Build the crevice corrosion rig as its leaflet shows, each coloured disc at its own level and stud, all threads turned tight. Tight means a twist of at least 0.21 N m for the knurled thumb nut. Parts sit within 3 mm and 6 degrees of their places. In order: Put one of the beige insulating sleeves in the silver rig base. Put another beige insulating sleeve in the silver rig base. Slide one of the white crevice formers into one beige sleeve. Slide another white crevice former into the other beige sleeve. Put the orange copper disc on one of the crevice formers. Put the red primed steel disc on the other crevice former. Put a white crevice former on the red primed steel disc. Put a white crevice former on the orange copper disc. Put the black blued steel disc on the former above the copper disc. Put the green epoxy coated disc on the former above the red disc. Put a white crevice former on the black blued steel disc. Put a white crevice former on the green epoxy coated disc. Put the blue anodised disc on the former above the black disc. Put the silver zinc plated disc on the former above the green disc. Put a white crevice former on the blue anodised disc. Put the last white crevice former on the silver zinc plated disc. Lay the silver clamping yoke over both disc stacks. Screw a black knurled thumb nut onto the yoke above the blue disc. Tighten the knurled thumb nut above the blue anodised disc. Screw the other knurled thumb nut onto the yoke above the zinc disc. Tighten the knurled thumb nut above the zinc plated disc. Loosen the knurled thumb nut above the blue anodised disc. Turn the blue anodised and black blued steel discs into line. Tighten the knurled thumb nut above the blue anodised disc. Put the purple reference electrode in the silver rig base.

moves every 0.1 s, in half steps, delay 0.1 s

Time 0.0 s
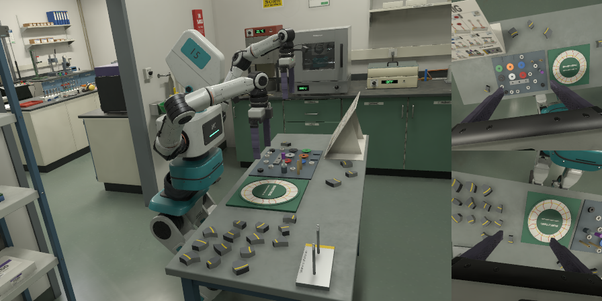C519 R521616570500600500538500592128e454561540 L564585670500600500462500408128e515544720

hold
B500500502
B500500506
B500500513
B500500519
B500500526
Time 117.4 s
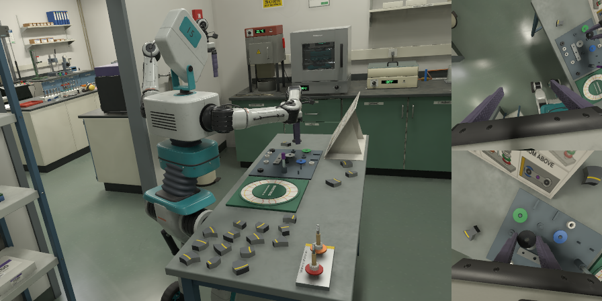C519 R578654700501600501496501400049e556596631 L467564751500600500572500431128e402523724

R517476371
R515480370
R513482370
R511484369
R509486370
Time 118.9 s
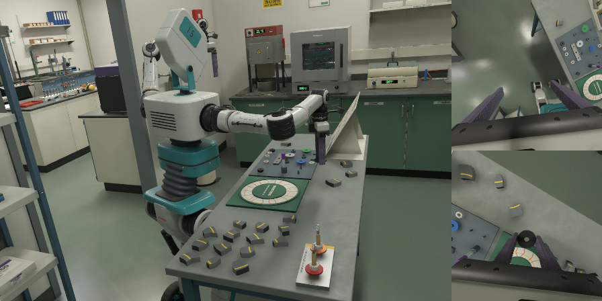C519 R581641592500600501496501400049e535583537 L467564751500600500572500431128e402523724

R481494372
R479494371
R476494372e418494469
R476496374
R472498373
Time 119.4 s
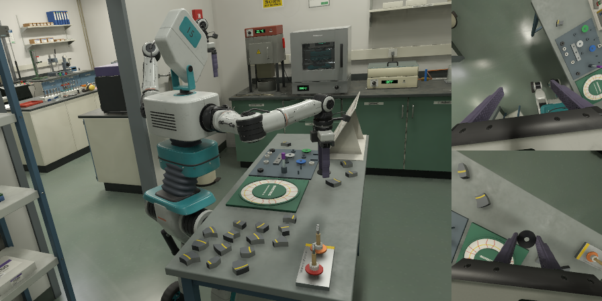C519 R574640554500600501496501400049e505578523 L467564751500600500572500431128e402523724

R468498374e437498488
R467498376e440502491
R465500375e451502495
R463502376e457502496
R460502378e463502498
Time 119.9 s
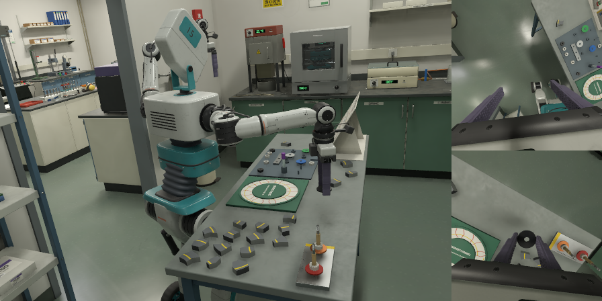C519 R565640519500600501496501400049e490578521 L467564751500600500572500431128e402523724

R458506379e471506499
R458508383
R461510399
R468512418
R479516443
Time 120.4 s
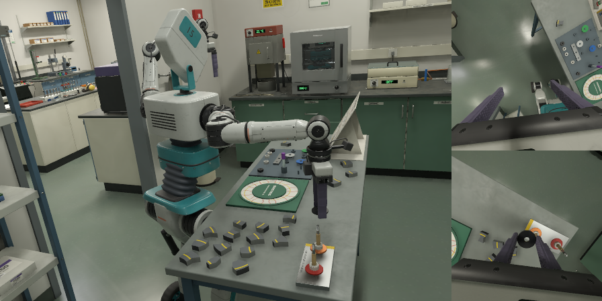C519 R554642491500600501496501400049e485579521 L467564751500600500572500431128e402523724

R486516464
R495510482
R499504496
hold
R500500500
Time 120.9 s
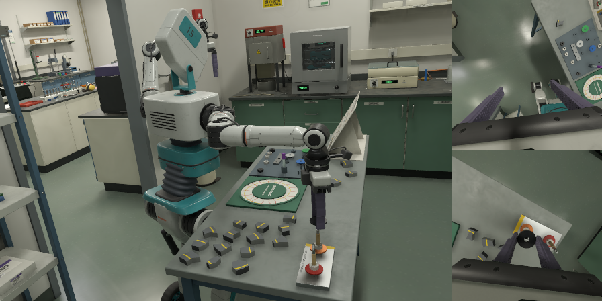C519 R552645485500600500496500400049e486580520 L467564751500600500572500431128e402523724

hold
hold
hold
R499508502
R499518502
R499526502
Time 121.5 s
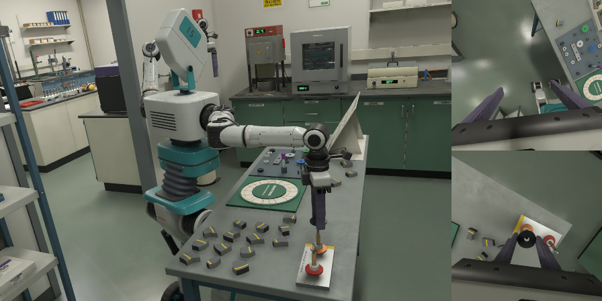C519 R551646485500600500496500400049e485581520 L467564751500600500572500431128e402523724

R500534500e501520498
R500546500e503528497
R500556500e501530498
R500554500
R500544500
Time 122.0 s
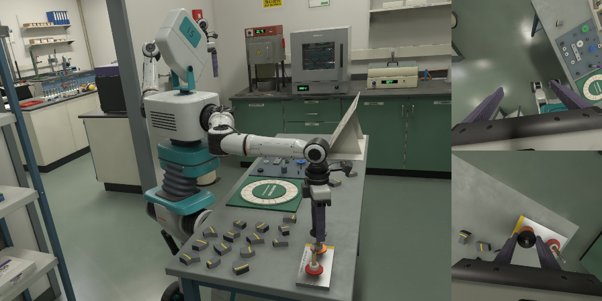C519 R551657485500600500496500400049e485586520 L467564751500600500572500431128e402523724

R500526500
R500512500
hold
hold
hold
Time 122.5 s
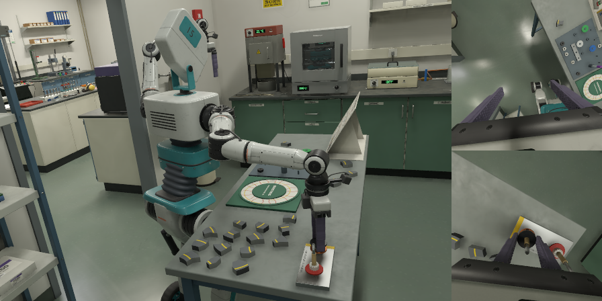C519 R551664485500600500496500400049e485589520 L467564751500600500572500431128e402523724

R500500500499500502513
hold
R500498500500500500500
hold
R500500500
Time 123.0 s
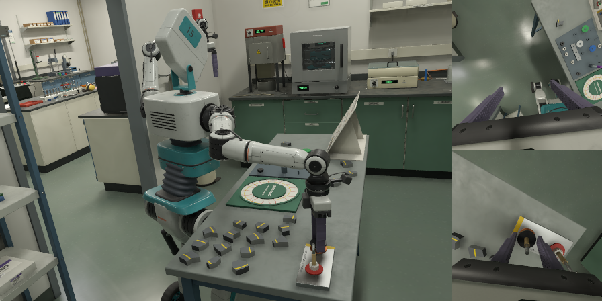C519 R551664485500600500496500400062e486589520 L467564751500600500572500431128e402523724

hold
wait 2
R500486500
R500470500
R500444500
R501424503
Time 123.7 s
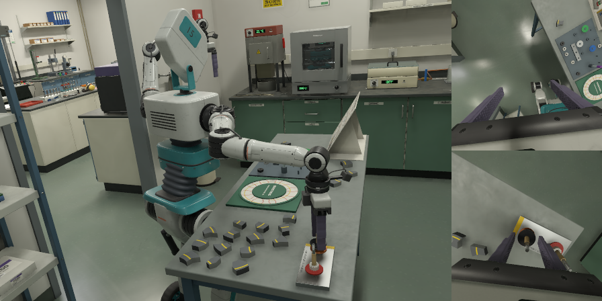C519 R551661485500600500496500400062e486587520 L467564751500600500572500431128e402523724

R505420516e499466502
R514426536500502500500e499472502
R527438566e501476503
R539454595500502500500e508478502
R544470611502504501500e518484502
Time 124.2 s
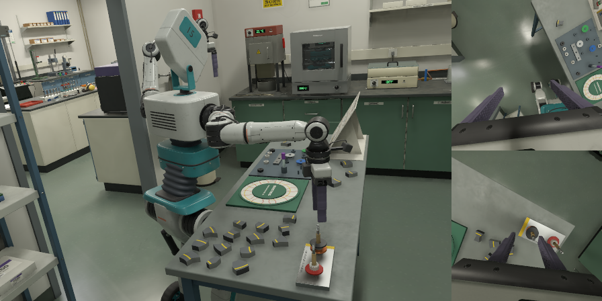C519 R555640493500600500495500400062e485579521 L467564751500600500572500431128e402523724

R545478614502504501500e525488502
R546486616e533492502
R544492617502502501500e543494504
R543494619502504501500e547496505
R541496621e556498508
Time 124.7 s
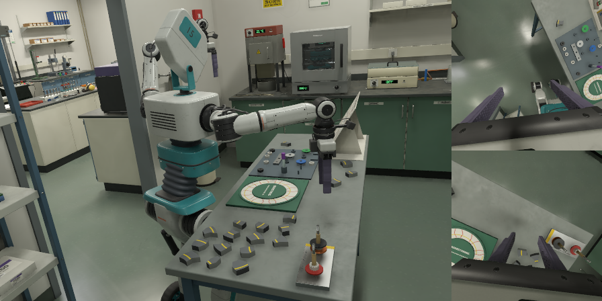C519 R568634528500600499492499400062e496575522 L467564751500600500572500431128e402523724

R541500621503504499500e562504510
R539502618
R539502618501502498500
R537504619500502500500
R534506621502504501500e587520535
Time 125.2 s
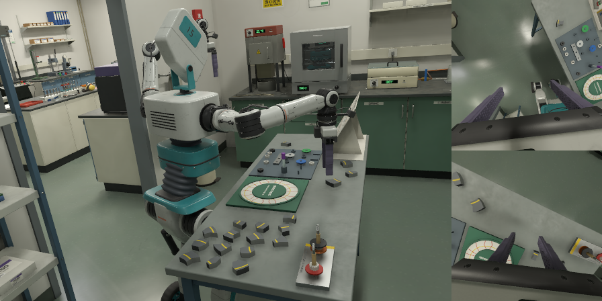C519 R579634557500600499489499401062e511575525 L467564751500600500572500431128e402522724

R534508621
R534508621503502499500
R532510620500504500500
R530510621500504500500
R530512621
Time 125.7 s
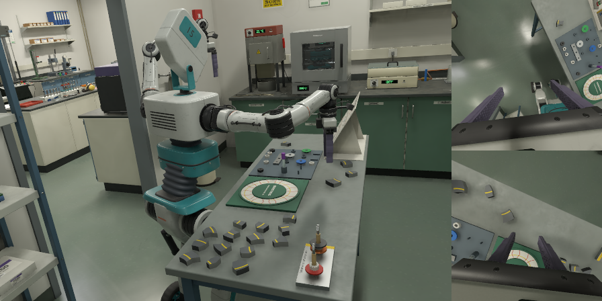C519 R589637594499600499485499401062e542584543 L467564751500600500572500431128e402523724

R530512621501502498500
R528514621501504498500
R525514622
R525516622501502498500e546520603
R524518621501502498500e537514607
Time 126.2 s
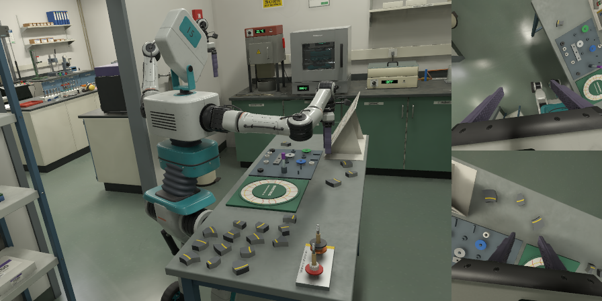C519 R596640625499600499483499401062e557593565 L467564751500600500572500431128e402523724

R523518623501504498500
R521520623
R522522621503502499500
R520524618503502497500
R518526613501502496500
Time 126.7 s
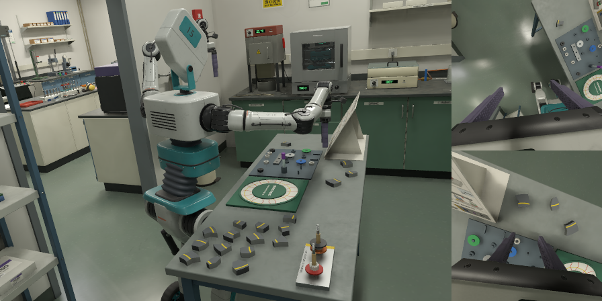C519 R602646662499600500480499402062e564596604 L467564752500600500572500431128e402523724

R516528600501502498500
R514528580
R510526554
R508520532
R508514515
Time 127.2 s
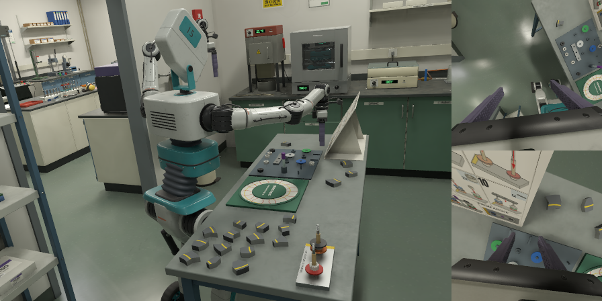C519 R605653684499600499479499402062e558594628 L467564752500600500572500431128e402523724

hold
hold
hold
hold
B500500501
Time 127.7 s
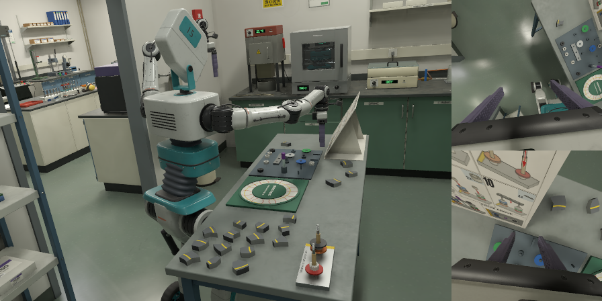C519 R606654685500600500479500402062e558594628 L467564751500600500572500431128e402523724

B498500511
B496500529
R497500503 L496500501 B494500544
B493500550
B493500546
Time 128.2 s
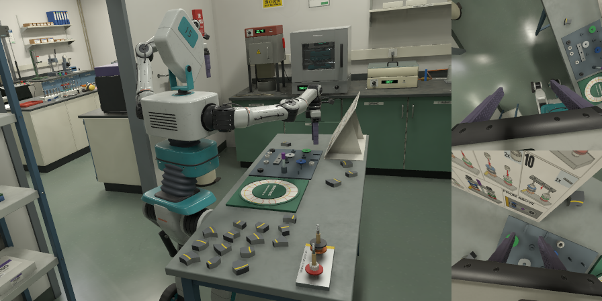C519 R596655703499600500490500400062e556595641 L450564753500600500580500440128e389523718

B495500532
hold
R503500497 L504500499
hold
hold
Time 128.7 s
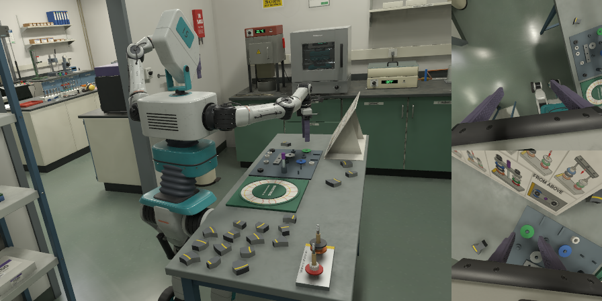C519 R592655711500600500496500400062e554595646 L443564752500600500583500444128e384523714

hold
hold
R500504500
R500520500
R498536499
